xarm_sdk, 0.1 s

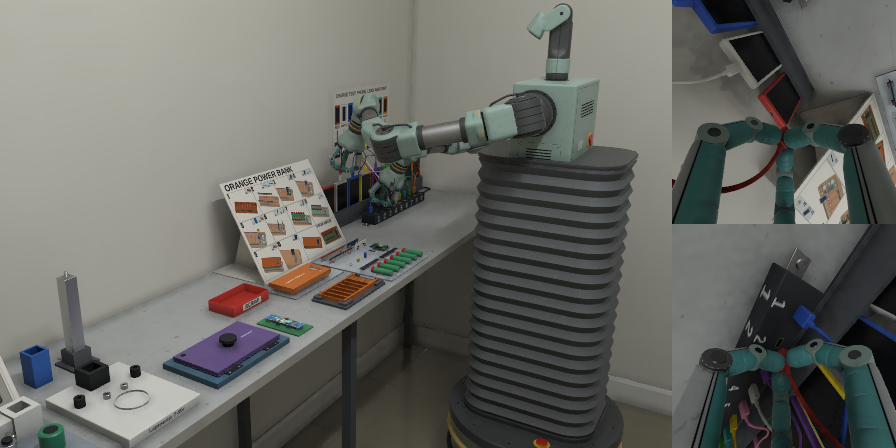R 640 -83 64, 48 -2 -87, 87 -1 49, 7, tips 0 -8 132, 13 4 132, -13 4 131. L 672 124 218, 41 -1 -91, -91 1 -41, 7, tips 0 9 131, 11 -5 133, -12 -6 133. Base. Camera -471 1924 679, 52 -80 -29, -84 -54 0
right.set_servo_cartesian([640.4, -82.9, 63.9, 151.0, 0.8, 88.6])
right.set_gripper_position(44)
right.move_thumb(0.0, -8.1, 132.0)
right.move_index(12.8, 4.1, 132.1)
right.move_middle(-13.1, 3.7, 131.4)
left.set_servo_cartesian([671.8, 123.6, 217.7, -155.9, -0.2, -91.0])
left.set_gripper_position(42)
left.move_thumb(0.0, 8.9, 130.9)
left.move_index(11.1, -5.3, 132.6)
left.move_middle(-11.9, -5.8, 132.6)
base.move(0.0, 0.0, 0.0)

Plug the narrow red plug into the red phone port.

right.set_servo_cartesian([647.4, -83.4, 62.8, 150.7, 0.8, 88.7])
right.set_gripper_position(34)
right.move_thumb(0.0, 6.8, 118.1)
right.move_index(-12.2, -6.6, 110.9)
right.move_middle(11.3, -6.6, 111.2)
left.set_servo_cartesian([671.6, 123.8, 217.5, -155.8, -0.1, -90.9])
left.set_gripper_position(41)
left.move_thumb(0.0, -6.0, 118.8)
left.move_index(-12.8, 7.6, 110.3)
left.move_middle(12.0, 7.1, 110.3)
base.move(-0.1, 0.2, 0.0)
